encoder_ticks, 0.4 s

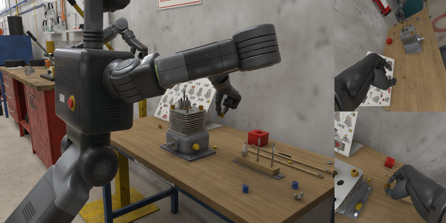R joints 123 56 -120 127 -117 54 -91, 460 -167 961, 2 25 -97, 100 -4 1, 4, tips 16 33 124, 17 59 126, 7 45 63, -10 43 56, -22 42 51. L joints 111 77 -77 96 120 -89 -33, 411 364 1113, 0 0 -100, -50 87 0, 14, tips 16 -27 124, 15 -68 125, 6 -44 74, -10 -41 66, -22 -39 60. Torso joints 251. Base. Camera -352 -892 1233, 58 78 -24, 80 -60 -1
3447,2685,683,3488,711,2666,1010,4,16,33,124,17,59,126,7,45,63,-10,43,56,-22,42,51,3313,2925,1176,3139,3411,1037,1668,14,16,-27,124,15,-68,125,6,-44,74,-10,-41,66,-22,-39,60,251,0,0,2048

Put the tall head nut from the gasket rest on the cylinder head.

3476,2647,739,3489,954,2555,658,0,18,50,119,19,42,119,7,45,63,-10,43,56,-21,41,52,3313,2925,1176,3139,3411,1037,1668,14,16,-26,124,15,-68,125,6,-43,73,-10,-41,65,-21,-39,60,251,0,0,2048
